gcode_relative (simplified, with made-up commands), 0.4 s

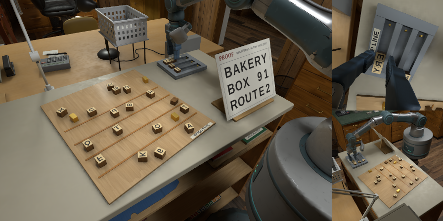R 750 -228 59, -3 -6 -100, -98 20 1, 34. Base. Camera 140 489 514, 51 -55 -66, -72 -70 3

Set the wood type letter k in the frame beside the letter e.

G91 G1 X-45.4 Y91.6 Z14.2 A-0.2 B1.2 C7.8 S33.6
